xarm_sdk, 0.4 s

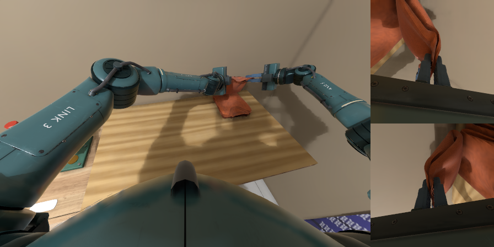R 696 -324 956, 64 66 -41, -45 -11 -88, 8. L 669 -201 967, 78 -54 -32, 44 10 89, 8. Base. Head 0 49. Camera 107 0 1278, 66 0 -75, 0 -100 0
right.set_servo_cartesian([696.1, -323.6, 956.2, -114.6, 13.3, -50.1])
right.set_gripper_position(63)
left.set_servo_cartesian([669.4, -200.7, 967.0, 109.8, 18.6, 61.5])
left.set_gripper_position(61)
base.move(0.0, 0.0, 0.0)
head.move(0.0, 48.7)

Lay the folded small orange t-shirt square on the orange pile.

right.set_servo_cartesian([676.8, -328.0, 944.5, -116.6, 14.6, -50.2])
right.set_gripper_position(56)
left.set_servo_cartesian([651.0, -205.1, 955.1, 111.7, 20.0, 62.2])
left.set_gripper_position(54)
base.move(-0.1, 0.0, 0.0)
